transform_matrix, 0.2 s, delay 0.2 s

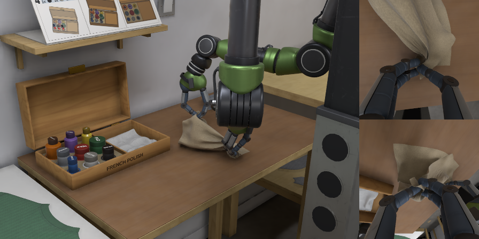R 481 -24 933, -22 -1 -98, -75 -64 17, 0, tips 0 -5 141, 12 6 144, -12 6 144. L 330 -51 850, 30 -5 -95, -12 -99 1, 0, tips 0 4 142, 12 -7 144, -12 -5 144. Base. Camera -586 964 1527, 70 -60 -39, -64 -76 1
right matrix: 0.625 -0.749 -0.222 0.481 -0.768 -0.640 -0.006 -0.024 -0.137 0.174 -0.975 0.933; gripper: 0.000; thumb: 0.000 -0.005 0.141; index: 0.012 0.006 0.144; middle: -0.012 0.006 0.144
left matrix: 0.947 -0.119 0.300 0.330 -0.110 -0.993 -0.047 -0.051 0.303 0.011 -0.953 0.850; gripper: 0.000; thumb: 0.000 0.004 0.142; index: 0.012 -0.007 0.144; middle: -0.012 -0.005 0.144
base: 0.000 0.000 0.000

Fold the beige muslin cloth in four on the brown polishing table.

right matrix: 0.613 -0.766 -0.194 0.479 -0.782 -0.623 -0.011 -0.030 -0.113 0.158 -0.981 0.916; thumb: 0.000 0.015 0.130; index: 0.012 -0.010 0.136; middle: -0.012 -0.011 0.136
left matrix: 0.949 -0.118 0.291 0.330 -0.109 -0.993 -0.047 -0.051 0.294 0.013 -0.956 0.850; thumb: 0.000 -0.015 0.130; index: 0.012 0.010 0.136; middle: -0.012 0.009 0.136
